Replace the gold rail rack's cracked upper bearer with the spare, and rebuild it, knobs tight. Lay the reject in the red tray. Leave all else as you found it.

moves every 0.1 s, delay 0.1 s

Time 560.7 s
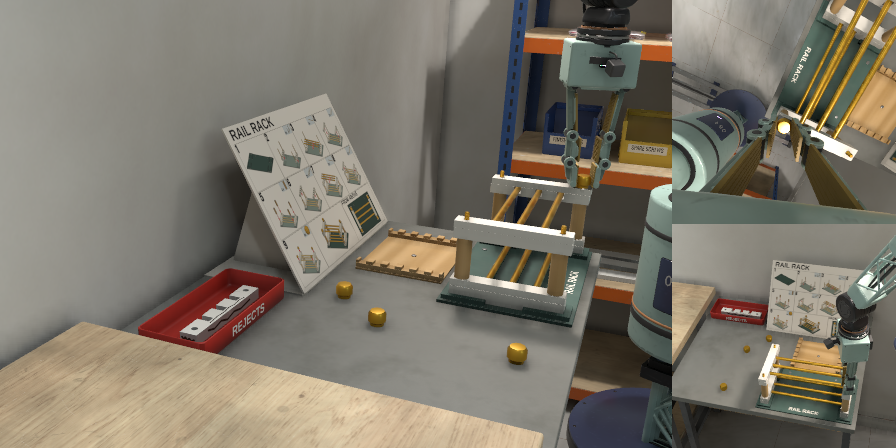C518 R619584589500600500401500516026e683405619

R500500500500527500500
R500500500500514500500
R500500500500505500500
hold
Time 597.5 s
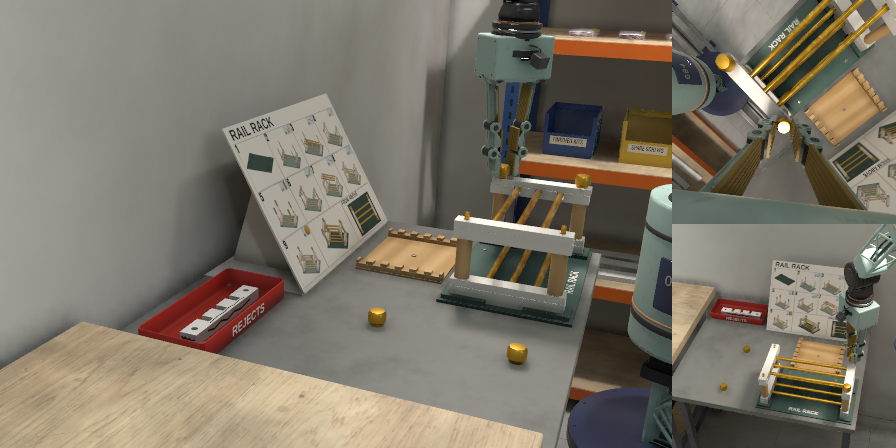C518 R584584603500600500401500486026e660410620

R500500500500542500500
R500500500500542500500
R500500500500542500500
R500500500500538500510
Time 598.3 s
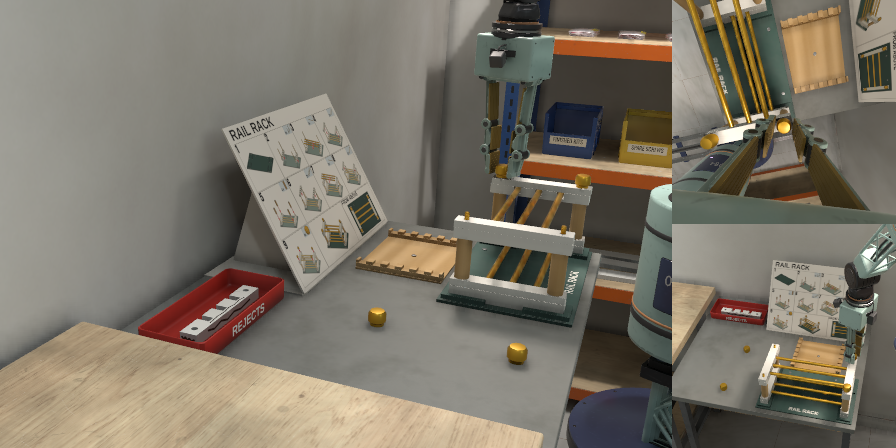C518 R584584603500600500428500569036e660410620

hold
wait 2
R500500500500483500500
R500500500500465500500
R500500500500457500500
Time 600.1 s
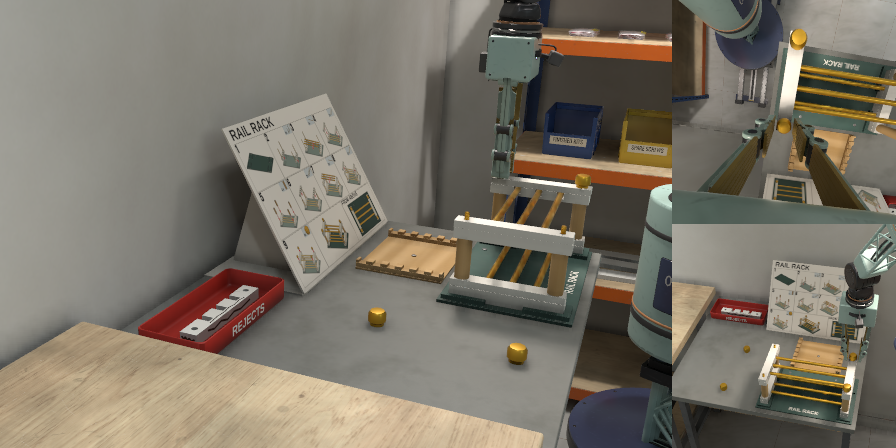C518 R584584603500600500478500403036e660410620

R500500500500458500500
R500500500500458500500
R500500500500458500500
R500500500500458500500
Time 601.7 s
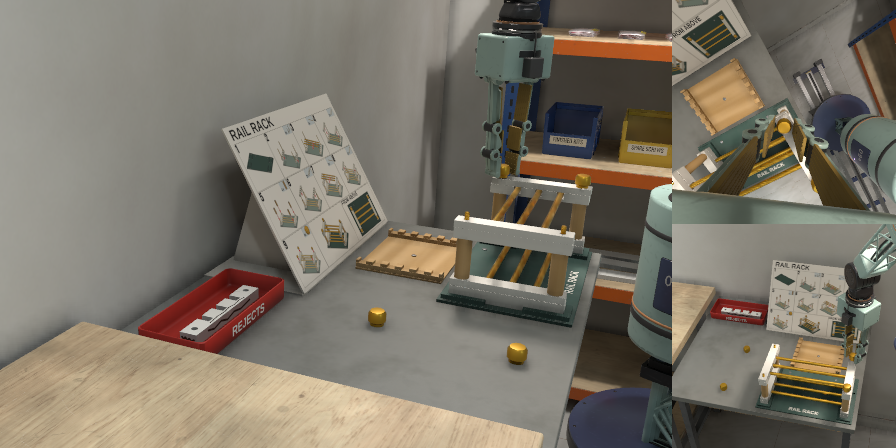C518 R584584603500600500578500563036e660410620

R500500500500458500500
R500500500500458500500
R500500500500463500479
R500500500500478500500
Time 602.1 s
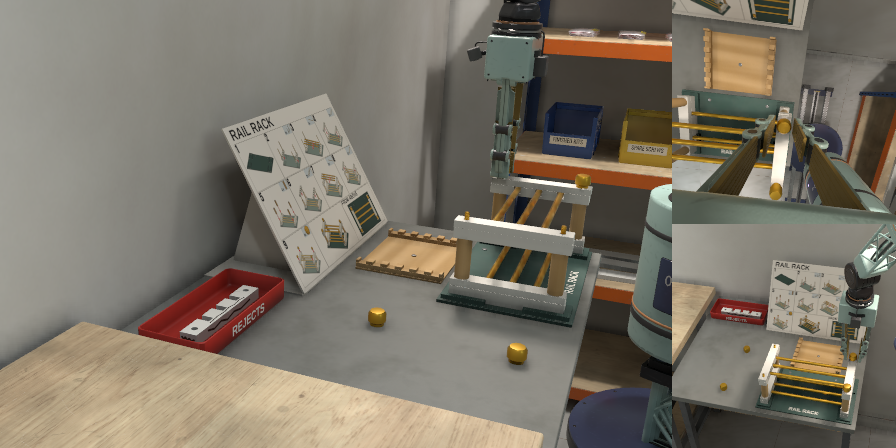C518 R584584603500600500529500596036e660410620

R500500500500492500500
hold
hold
hold
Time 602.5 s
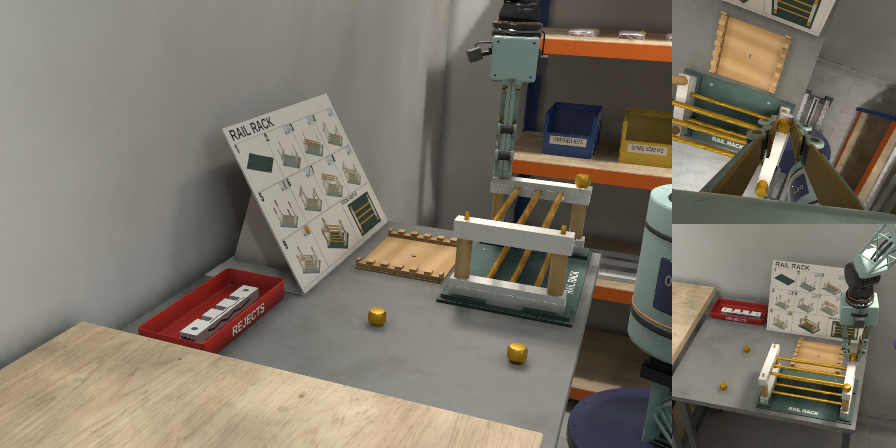C518 R584584603500600500522500598026e660410620

hold
R500500500500517500500
R500500500500534500500
R500500500500542500500
R500500500500542500500
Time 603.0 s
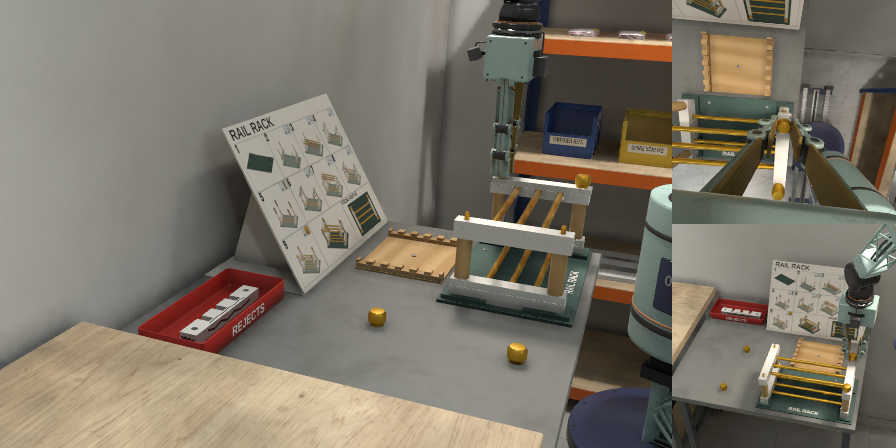C518 R584584603500600500558500582026e660410620

R500500500500542500500
R500500500500542500500
R500500500500542500500
R500500500500542500500
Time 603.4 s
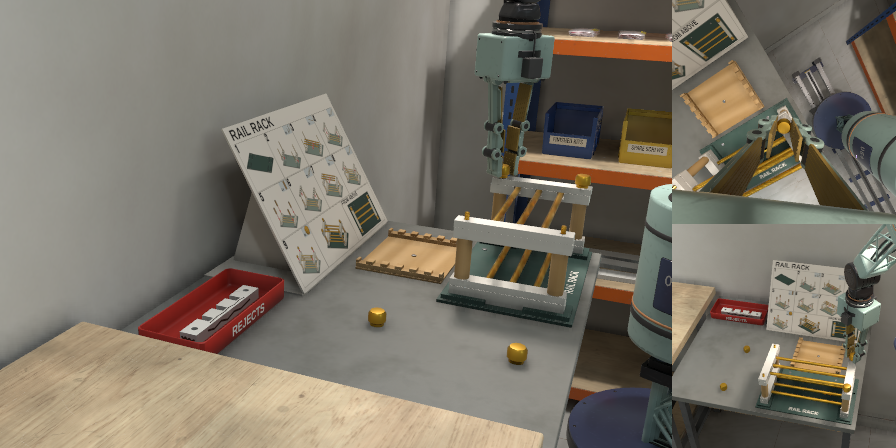C518 R584584603500600500594500533026e660410620

R500500500500542500500
R500500500500542500500
R500500500500542500500
R500500500500542500500
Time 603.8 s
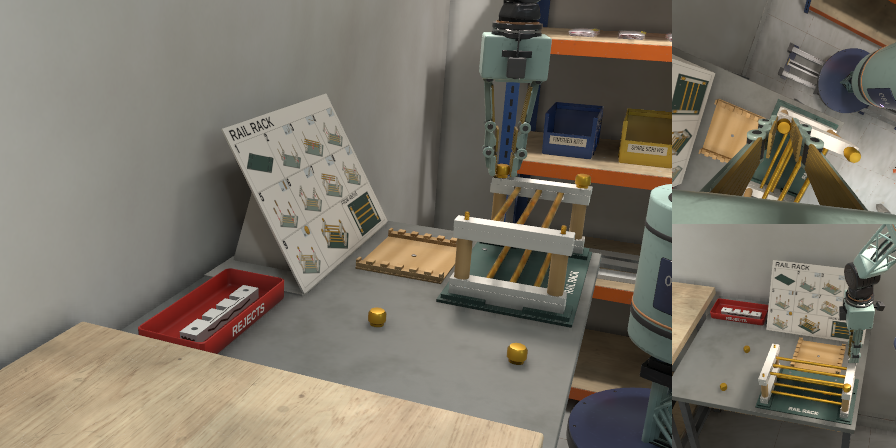C518 R584584603500600500596500472026e660410620

R500500500500542500500
R499500500500542500500
R499500500500542500500
R499500500500542500500
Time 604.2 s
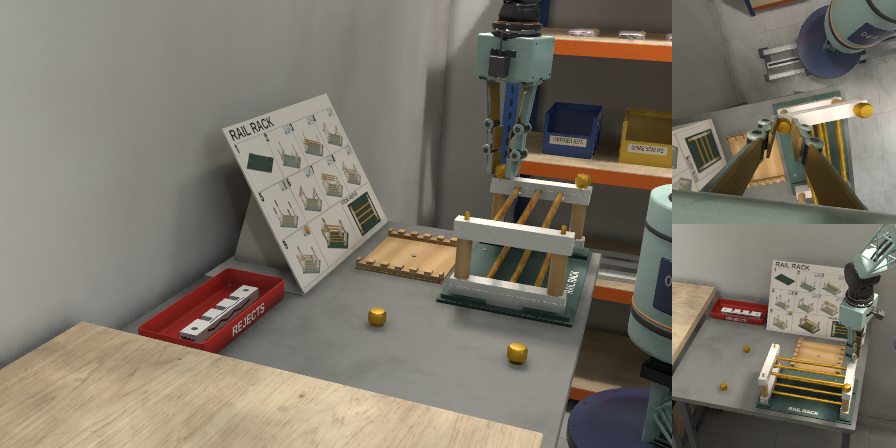C518 R584584603500600500568500427026e660410620

R500500500500542500500
R500500500500542501500
R500500500500542500500
R499500500500542500500
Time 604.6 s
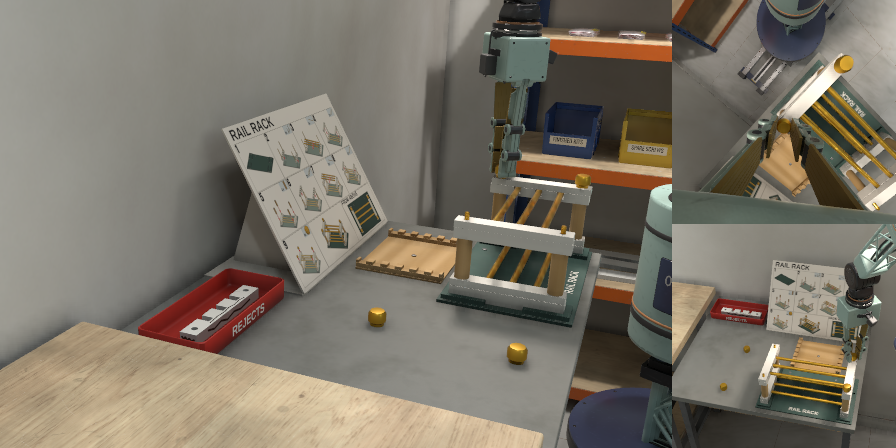C518 R585584603500600500506500400026e660410620

R499500500500542500500
R500500500500542500500
R500500500500542500500
R500500500500542500500
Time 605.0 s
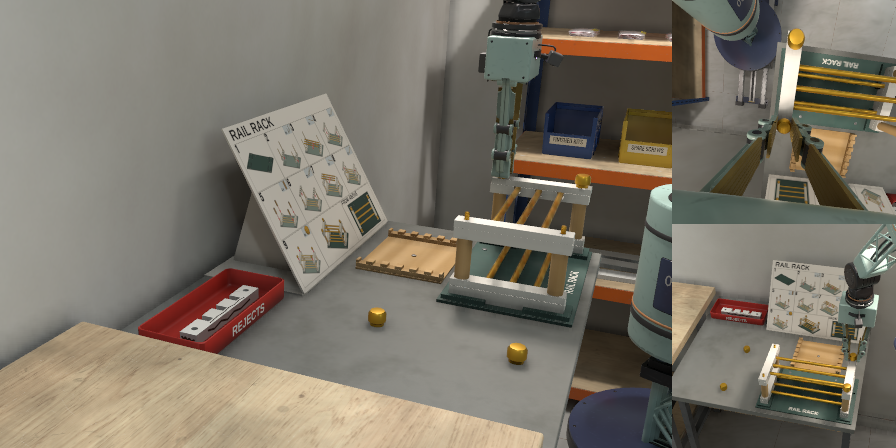C518 R584584603500600500447500415026e660410620

R500500500500542500500
R499500500500542500500
R499500500500542500500
R500500500500541500500
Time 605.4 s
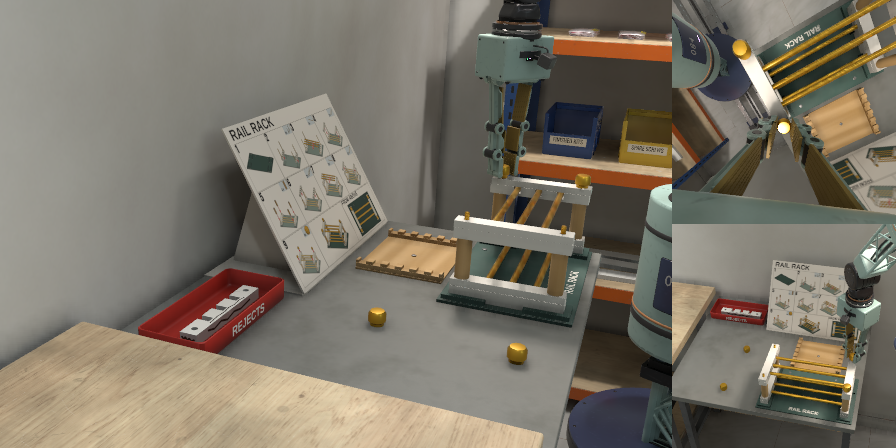C518 R584584603500600500411500455026e660410620

R500500500500537500500
R500500500500535500500
R499500500500534500500
R500500500500534500500
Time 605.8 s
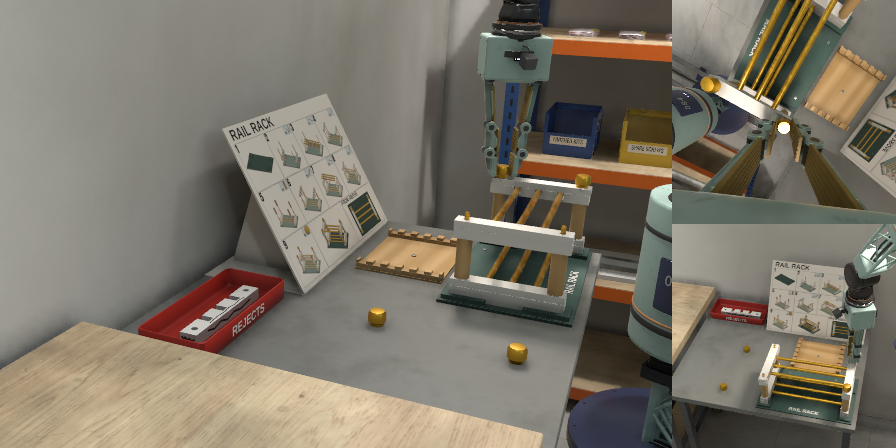C518 R584584603500600500400500507026e660410620

R500500500500535500500
R500500500500536500500
R500500500500536500500
R500500500500528500500
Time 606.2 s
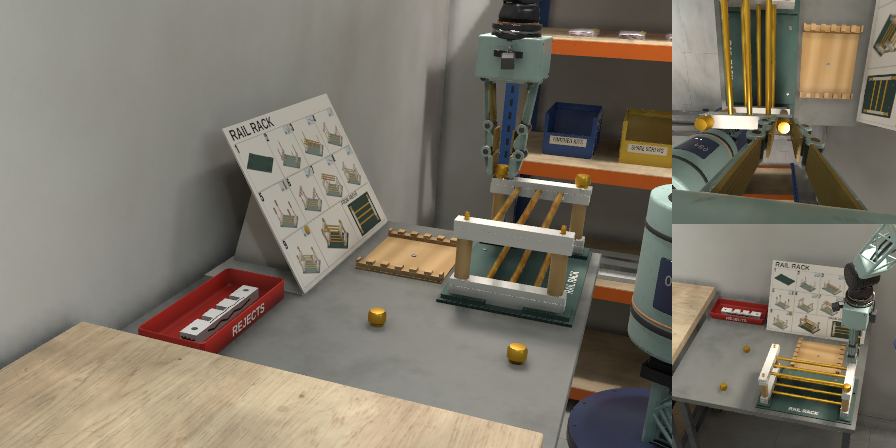C518 R584584603500600500416500554027e660410620

R500500500500514500500
R500499500500504500500
hold
hold
hold
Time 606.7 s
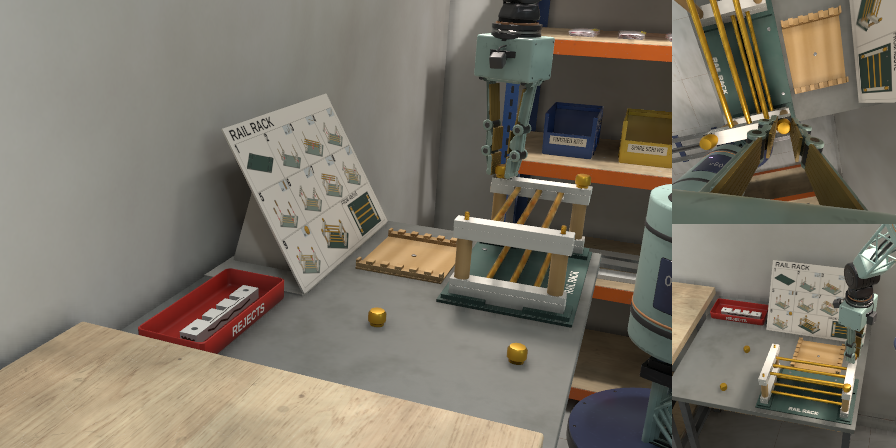C518 R584584603500600500427500569026e659410620

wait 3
R500499500500514500500
R500499500500526500500
R500499500500521500500
hold
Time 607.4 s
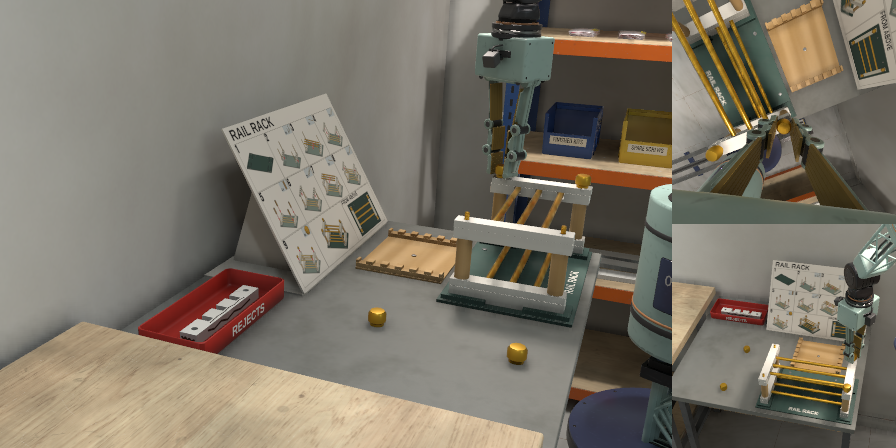C518 R584584603500600500443500582027e659410620

hold
hold
R500499500500501500515
hold
hold
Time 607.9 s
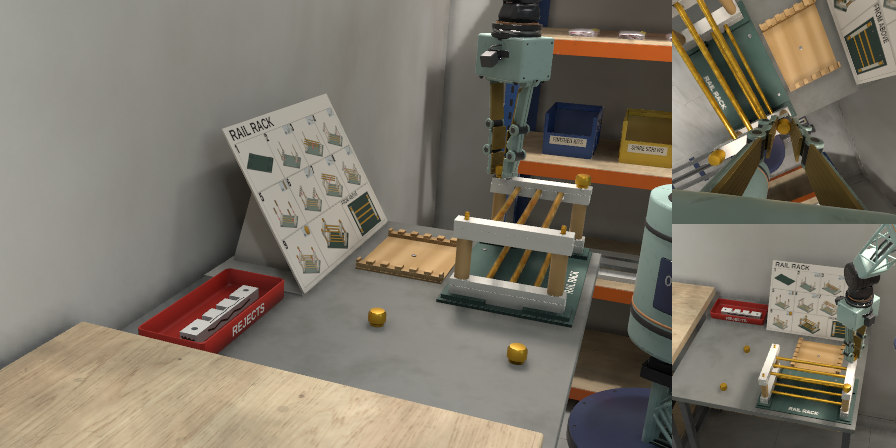C518 R584584603500600500446500584030e660410620

hold
hold
hold
R500495500
R500487500
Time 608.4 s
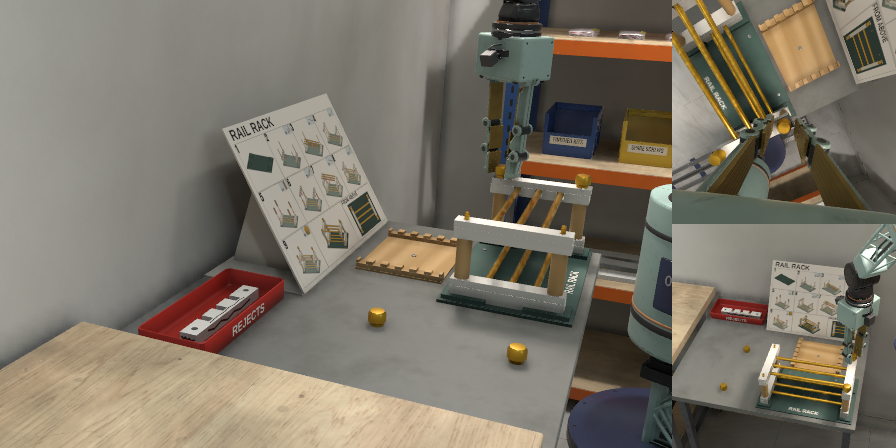C518 R584584603500600500446500584042e660410620

R500480499500499500503
R498478497500498500500
R492483490500493500500
R483491478500486500500
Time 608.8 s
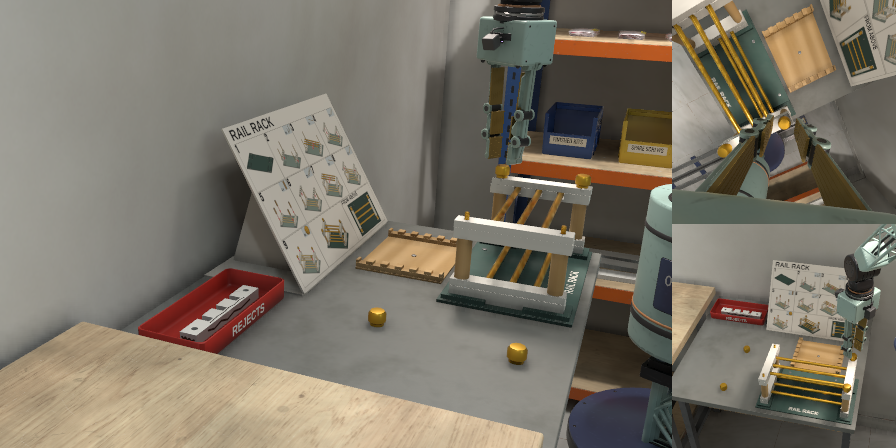C518 R584576602500600500444500583045e665409621

R473500466500477499500
R468506459500470499500
R466509457500465500500
R466511457499462500500
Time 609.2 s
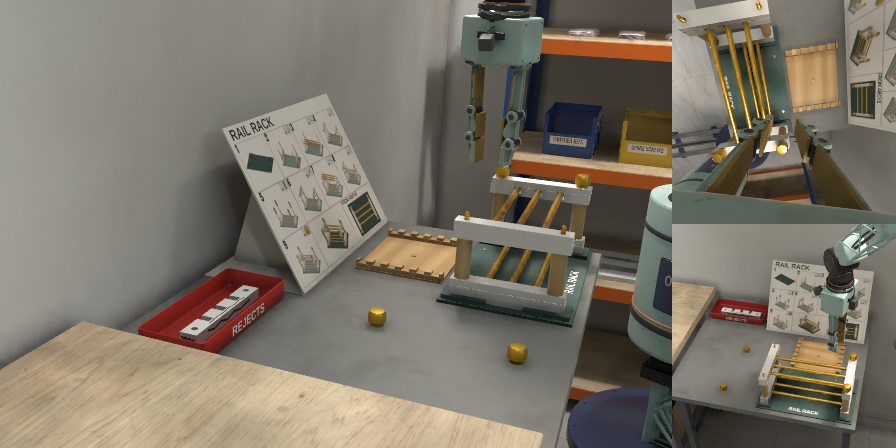C518 R572576585501600502415500553045e654413612

R467512458498461500500
R468513460498461501500
R471512462498462501500
R472513464498462501500
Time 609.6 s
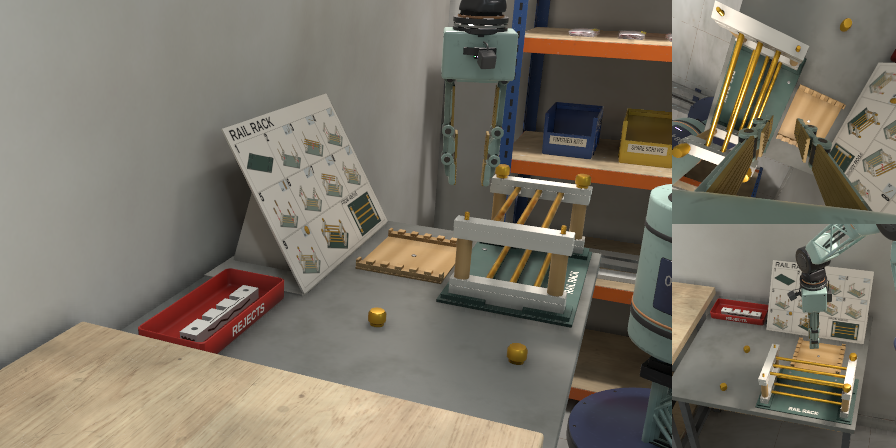C518 R561581569501600502400501506045e644418604

R472514464497461501500
R472514465497461501500
R472514465498461502500
R472515465498462502500
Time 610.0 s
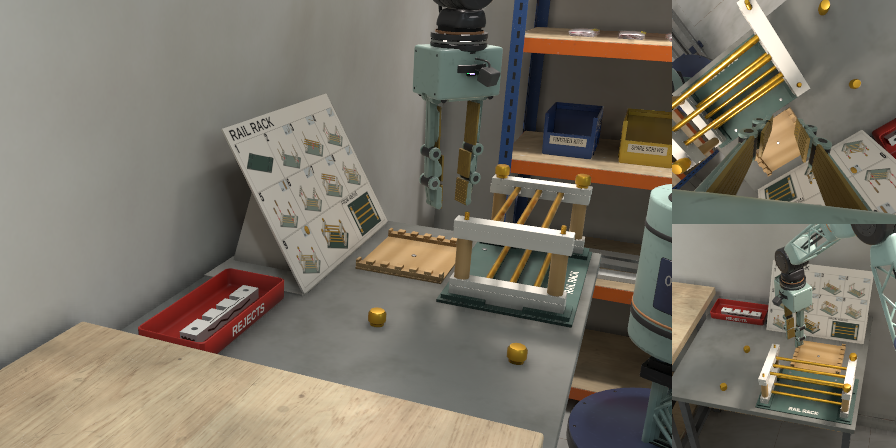C518 R549587552501600502416502445045e630428592

R473515464498462501500
R471516464498461501500
R471518463498461501500
R470519462498461502500
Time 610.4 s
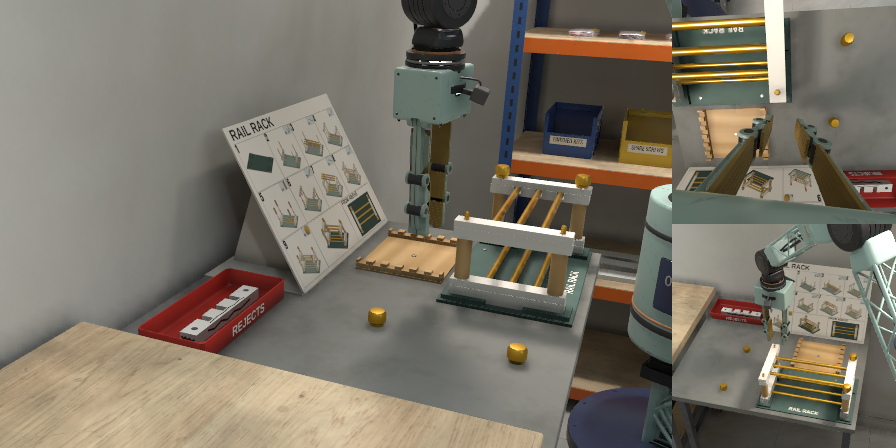C518 R538593536502600501458502409045e619438581

R469521461498462502500
R468522459498463502500
R469525460498466501500
R471527464498470502500
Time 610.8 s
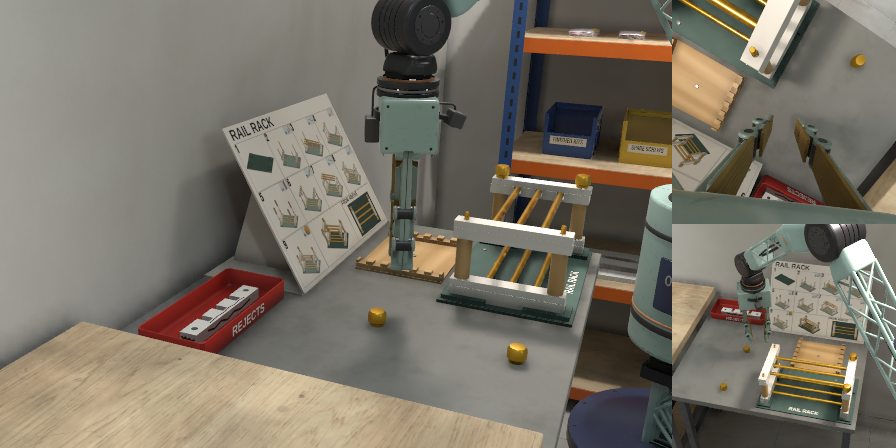C518 R528601521502600501505501400045e611448573

R478526473498478502500
R487521484498487502500
R494514494498494502500
hold
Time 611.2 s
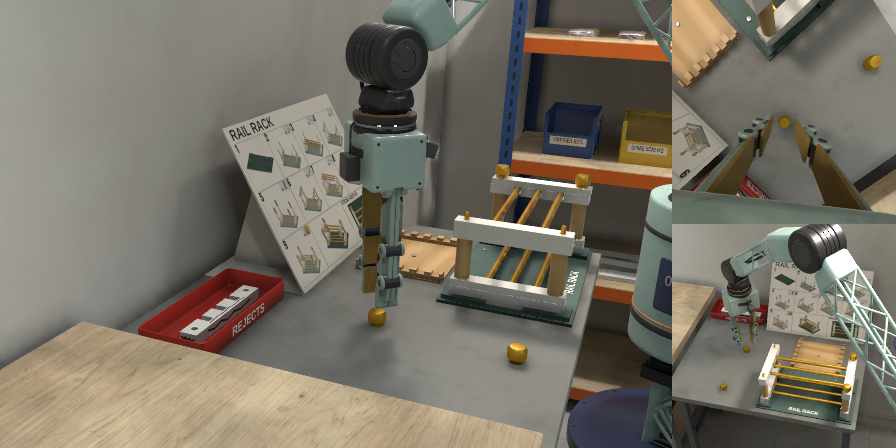C518 R520611511502600501533501406045e602461563

R500502500499500502500
hold
R500500500
R500504501
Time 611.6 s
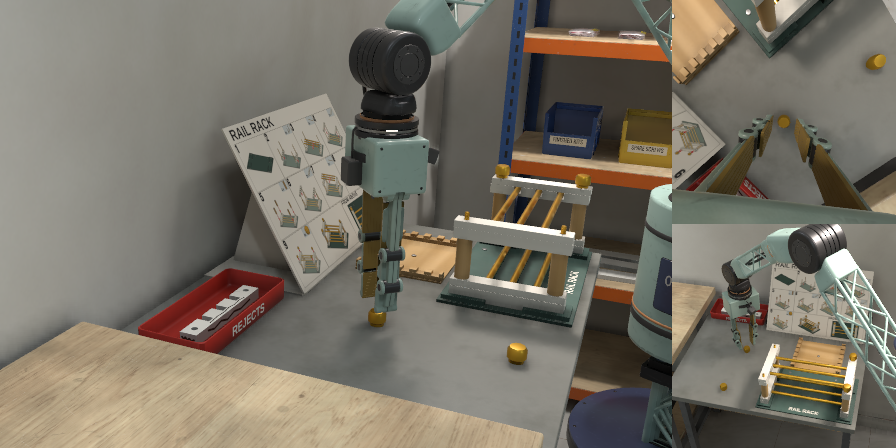C518 R521611511500600500533500406045e603460563

R500514501
R500520500
R500518500
R500510500500500500470
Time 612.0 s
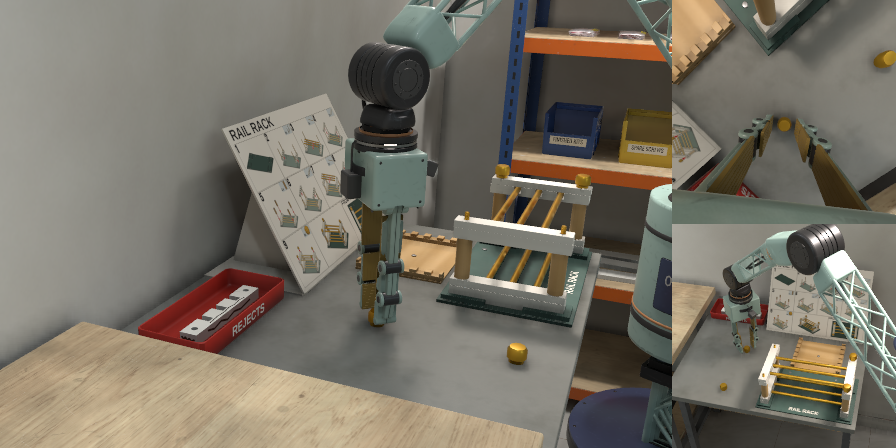C518 R521618511500600500533500406045e601463562

R500506500
hold
hold
hold
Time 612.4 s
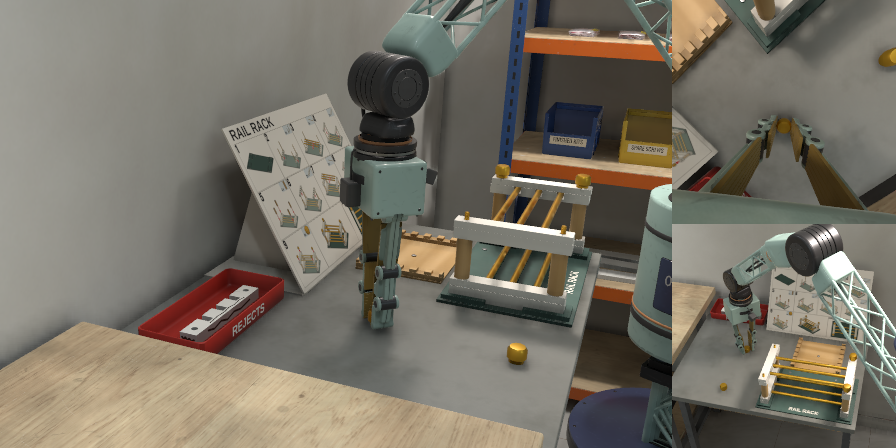C518 R521619511500600500533500406027e600464562

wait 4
R500501500
hold
hold
R501491501500495500500
R502481502500489500500
R506471504500478500500
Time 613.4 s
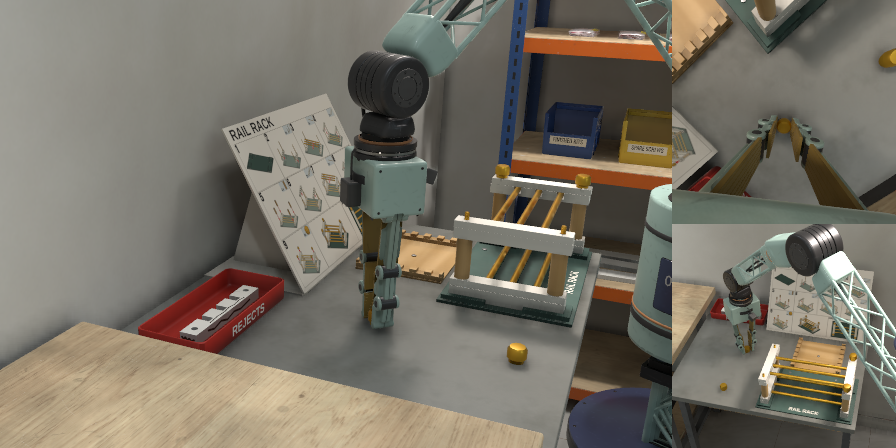C518 R521617511500600500538500407027e601462563

R510469506500468500500
R513469508500463500500
R514471508500462499500
R514476509501462498500
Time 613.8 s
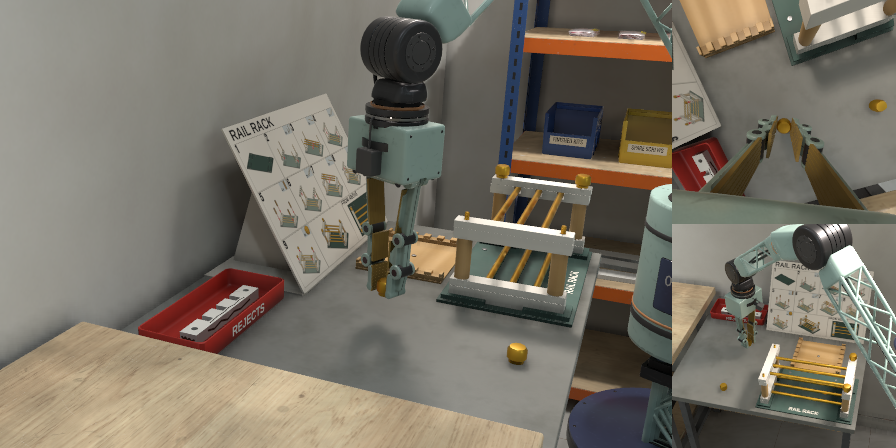C518 R525604514499600499575501434027e609452568

R514478509501462499500
R515479510501462499500
R515480510501462499500
R515481509501462499500
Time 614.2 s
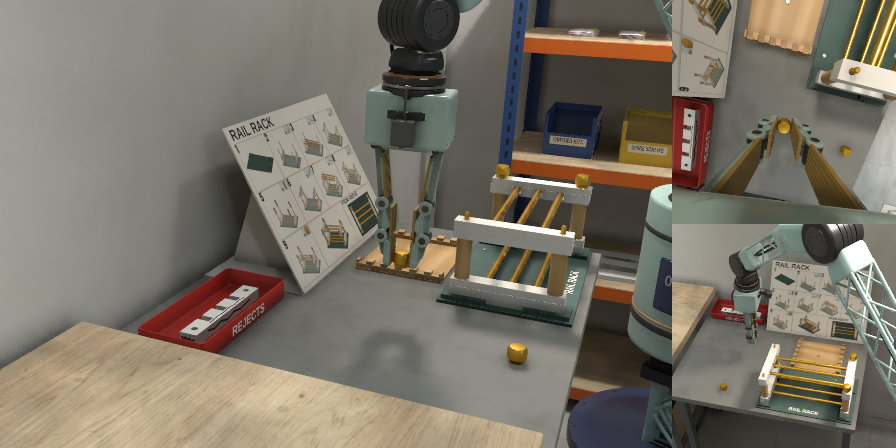C518 R531595518499600499599501484027e615445572

R515482509501462499500
R516482510501462499500
R516483510501462499500
R517482510501462499500
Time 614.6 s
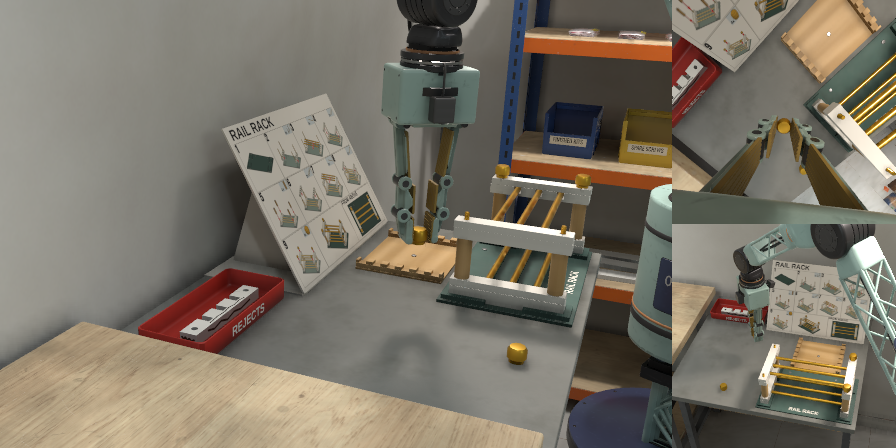C518 R536589522499600500595501533027e621439575

R517483511500462499500
R518483512501462498500
R519484512501462498500
R521485512501462499500
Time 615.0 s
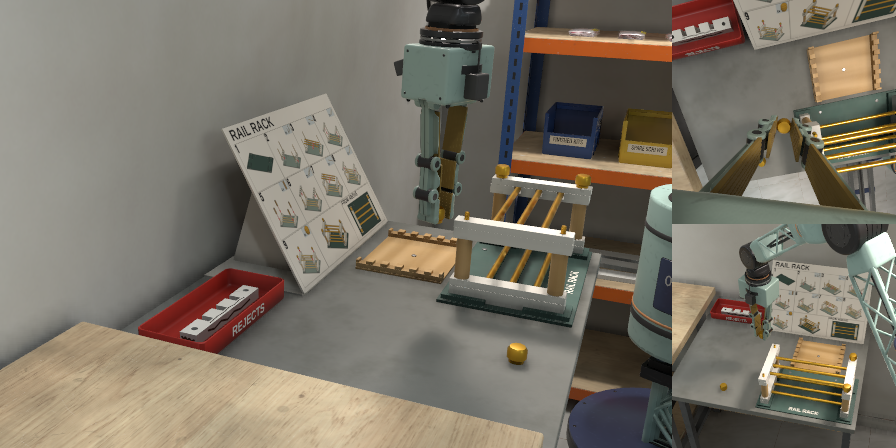C518 R543581527499600500563501578027e628433581

R523487514500462499500
R525492515500465499500
R523500515501469499500
R516509510501477499500
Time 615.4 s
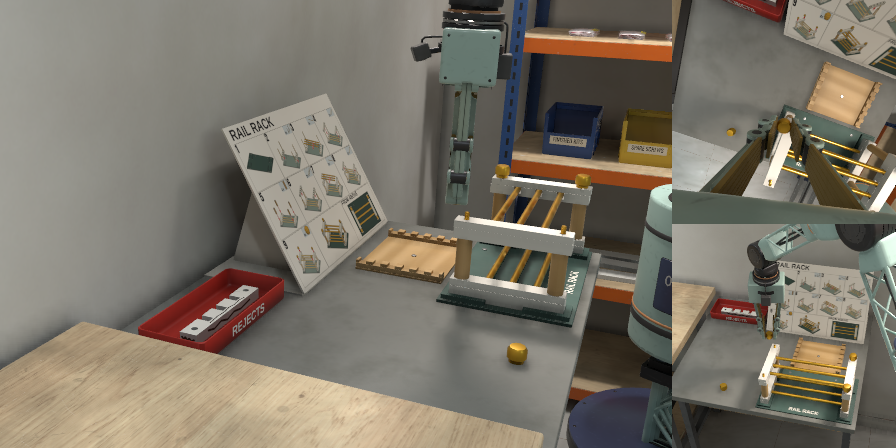C518 R554576534499600499507501600027e638425587

R507514504501485499500
R501511501501493498500
hold
R500499500
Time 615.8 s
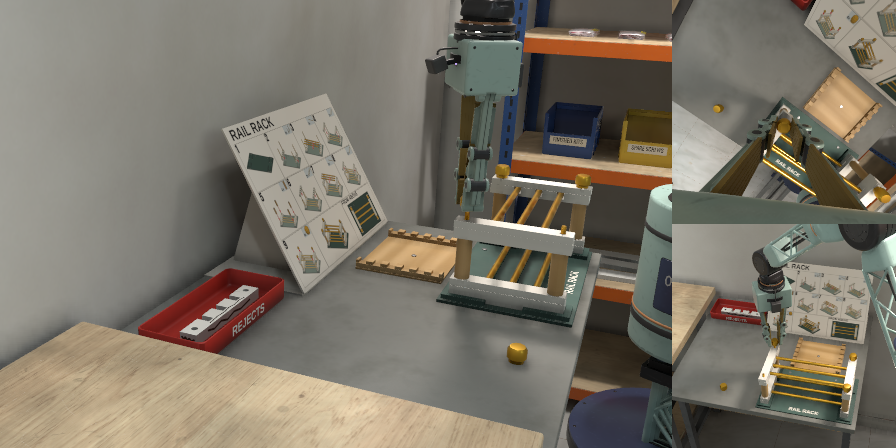C518 R557581536500600500488500599027e637426587

hold
hold
hold
hold
